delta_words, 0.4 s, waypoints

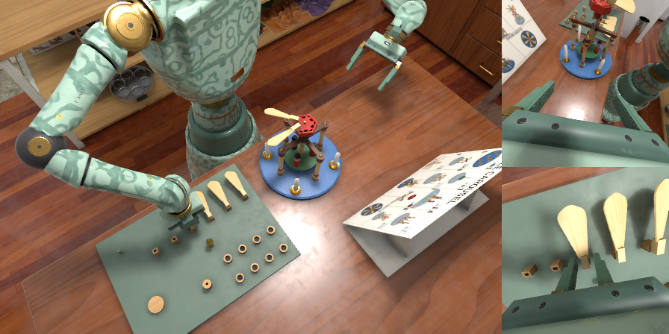R -229 963 336, 2 100 -2, 84 0 54, 30. L 314 820 752, -56 63 -54, -69 0 72, 110. Base. Camera 1765, -4 88 48, 100 5 0

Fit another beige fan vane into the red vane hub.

R right 1 up 1 near 1 close 30 L right 0
